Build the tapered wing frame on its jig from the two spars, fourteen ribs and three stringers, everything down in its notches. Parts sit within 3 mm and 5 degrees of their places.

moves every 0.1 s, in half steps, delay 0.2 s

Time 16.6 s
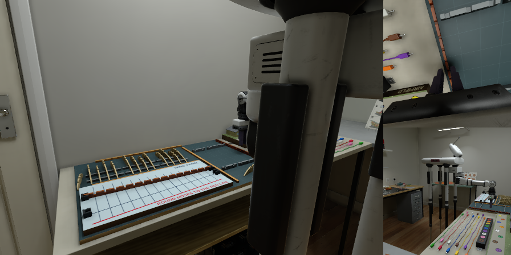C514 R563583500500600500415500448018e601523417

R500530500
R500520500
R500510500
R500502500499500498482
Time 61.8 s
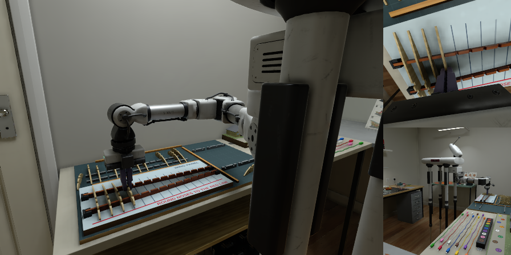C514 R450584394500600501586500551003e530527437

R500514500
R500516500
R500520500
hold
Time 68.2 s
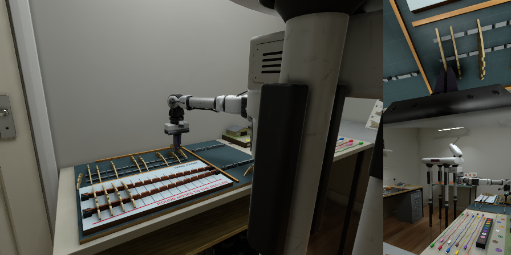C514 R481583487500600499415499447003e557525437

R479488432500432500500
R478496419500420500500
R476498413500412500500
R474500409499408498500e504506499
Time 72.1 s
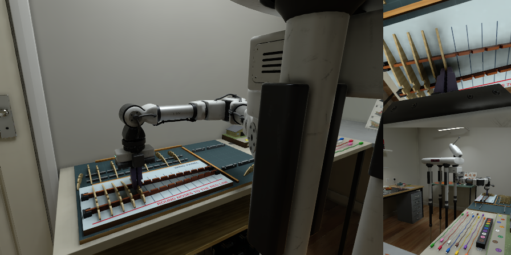C514 R456585398500600500586500551003e538528438

R500516500
R500520500
hold
hold
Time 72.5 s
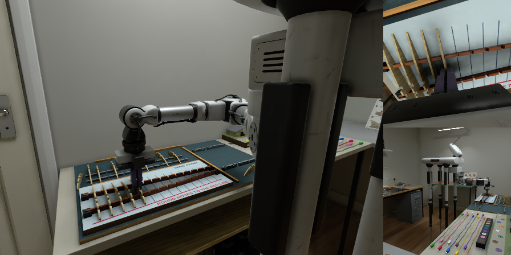C514 R456586398499600500586501551004e538529438

hold
R500510500
R500506500500500500512
R500504500
hold
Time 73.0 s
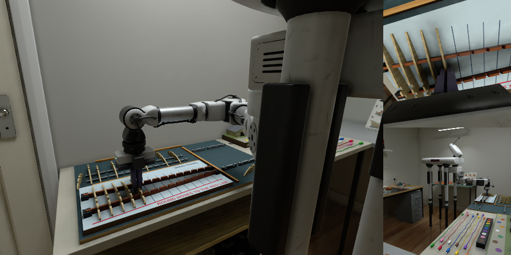C514 R456586398499600500586501551003e538529438

hold
hold
hold
R500498500
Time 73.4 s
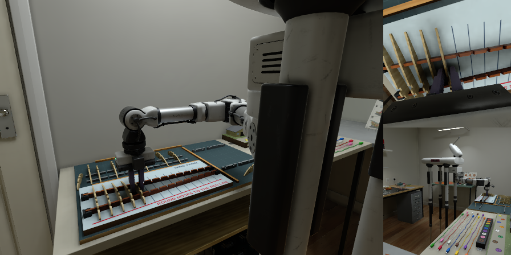C514 R456587398499600500586501551015e538529438

R500490500
R500482500
R498474501500502500500
R499470506500508500500
R495478515500522500500
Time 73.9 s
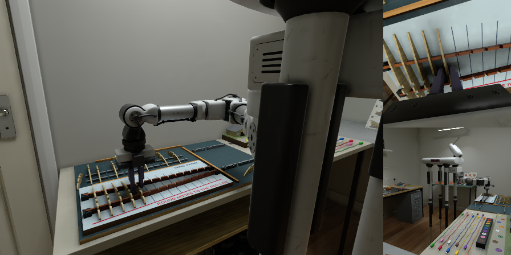C514 R456584398499600500586501551015e538528438

R491488527499540498500
R487496542499560498500e503502501
R483498554500576500500
R480500561501586502500
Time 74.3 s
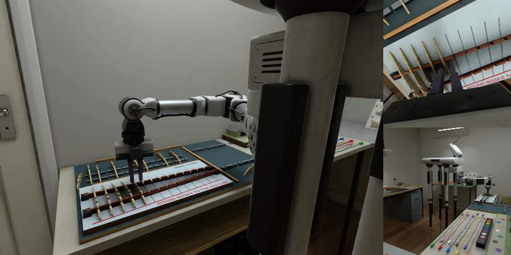C514 R455580402500600500595500531015e539526438

R481502563503592501500
R481502563502592499500
R478500562500592500500
R478498562500592500500
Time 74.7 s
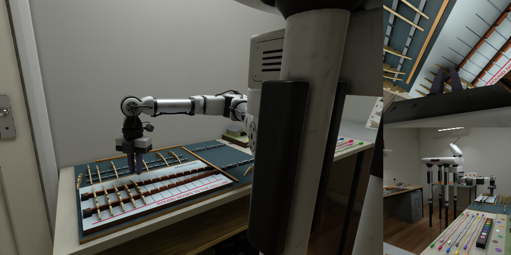C514 R451580415500600500595500467015e539525438

R481500563501592502500
R481500563501592502500
R480500564500592500500e484500498
R478500562502592499500e482502498
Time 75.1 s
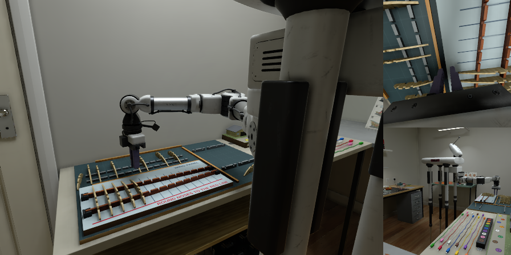C514 R447580428500600500552500415015e537524437

R480500561502592499500e482504498
R480500561501592502500e482498498
R481500563501592502500e479500497
R481500563500590500500e473500496
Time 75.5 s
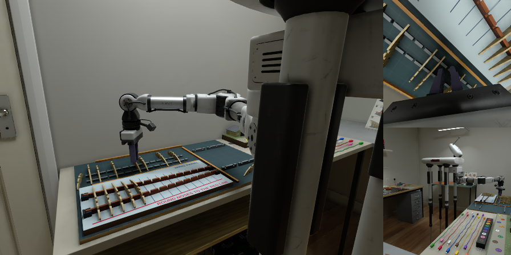C514 R442580442501600499486500401015e533524437

R481502558500586500500
R484506549503574501500
R488510539503558501500
R492512524500536500500
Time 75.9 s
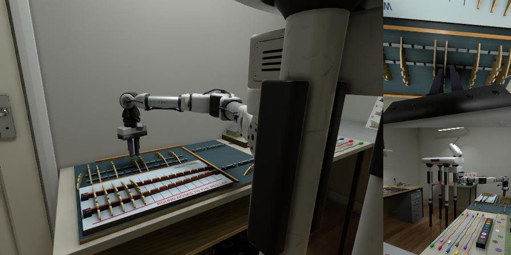C514 R438580454500600499429499430015e527524436

R495512511500516500500
R499506503501506502500
R500502500
R500500500500500500500
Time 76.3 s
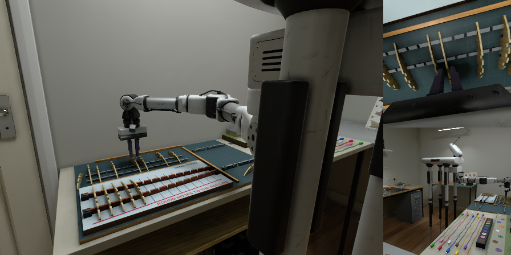C514 R437583459500600499415500448015e524525435

hold
hold
R500508500
R500516500
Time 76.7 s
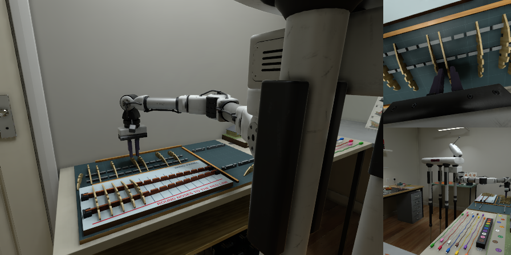C514 R437583459500600499414500449015e524525436

R500526500
R500530500
R500526500
R500520500
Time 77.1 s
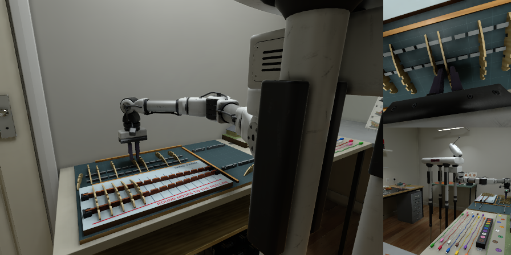C514 R437587459500600499414500448015e524527436

hold
R500504500500500500484
hold
hold
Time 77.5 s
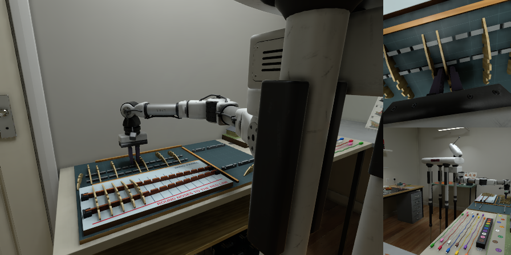C514 R437590459500600499414500448015e524529436

hold
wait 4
R500498500
R500490500
R500480500
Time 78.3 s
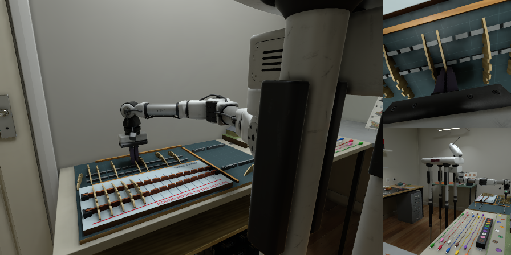C514 R437590459500600499414500448003e524529436

R500466500
R501454497500496500500
R504452492500486500500
R510458482499472498500
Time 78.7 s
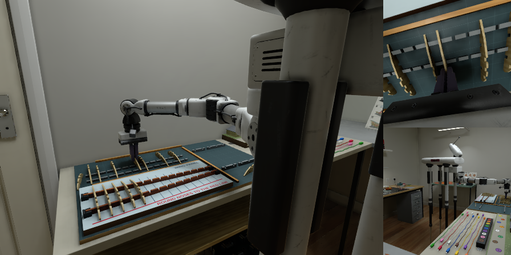C514 R437586459500600499414500448003e524527436

R514472470499452498500
R519486456500432500500
R523496447500418500500
R526500445500412500500
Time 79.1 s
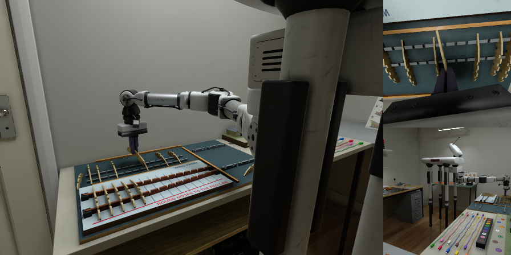C514 R438577455501600499427500431003e527522436

R526500442499410498500
R528500441499408498500e531508504
R526500442499408498500e528510503
R526502442497408499500
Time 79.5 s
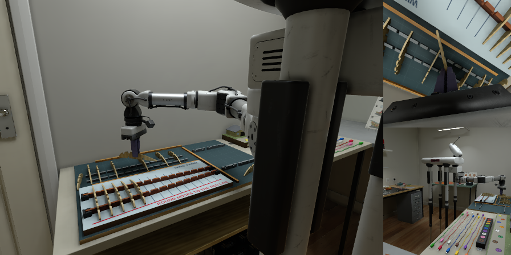C514 R444577443500600500482501402003e534522437

R526500442499408498500
R526500442500408500500
R526500442500408500500
R526502442499408498500
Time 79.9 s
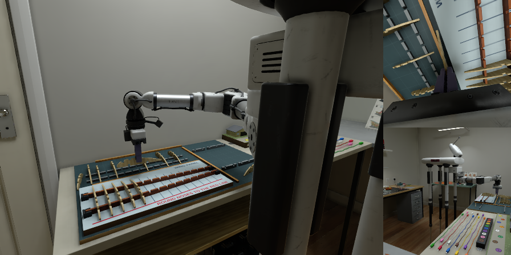C514 R450577431500600501549500413003e540523437

R526500442499408498500
R525500440497408499500e513510501
R525500440497408499500e510516501
R525500443499410498500
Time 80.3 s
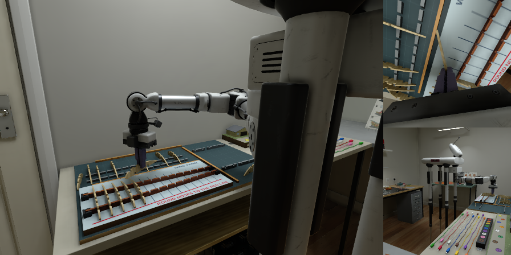C514 R455577418500600501593500464003e544523438

R525502450500418500500
R520500458500432500500
R514508470499452498500
R507514481499472498500
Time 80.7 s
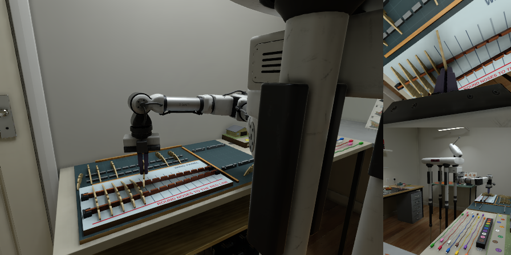C514 R461577406499600500596500528003e546526438

R502516492500488500500
R501512497500496500500
R500506500
hold
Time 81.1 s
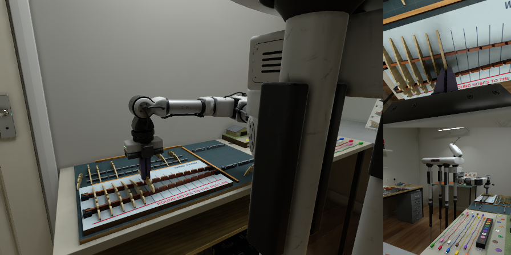C514 R463580402500600500586500551003e546527438

hold
hold
R500502500
R500506500
R500510500
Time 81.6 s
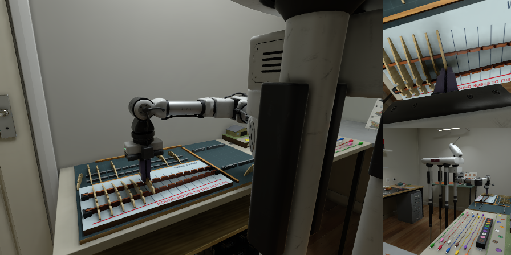C514 R463580402500600500586500551003e546527438

R500512500
R502512499
R502512499
R500510500
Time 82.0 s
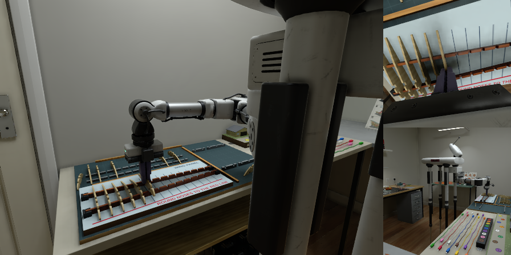C514 R463582402500600500586500551003e546528438

R500512500
R500514500
R500514500
R500512500
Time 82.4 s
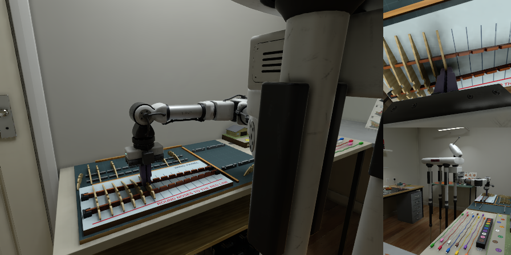C514 R463585402500600500586500551003e546529438

R500512500
R500514500
R500520500
hold
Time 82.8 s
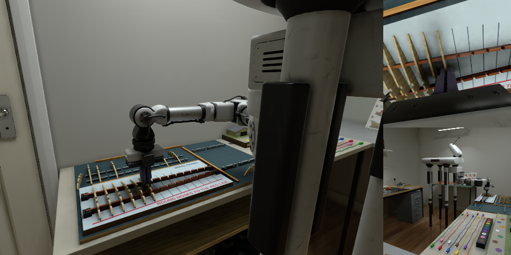C514 R463586402500600500586500551003e546530438

hold
hold
R500510500
R500504500500500500512
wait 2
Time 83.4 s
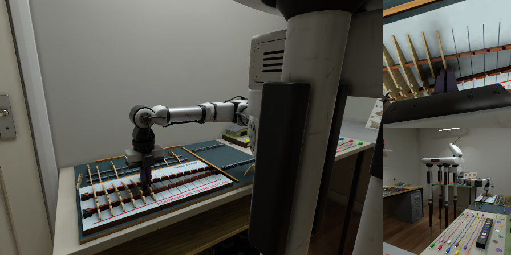C514 R463587402500600500586500551003e546530438

hold
hold
R500498500
R500496500
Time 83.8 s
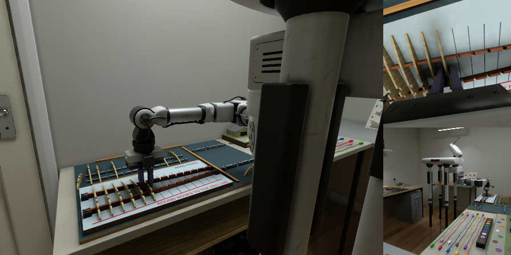C514 R463587402500600500586500551015e546531438

R500490500
R500482500
R498474501
R493470504e491492501
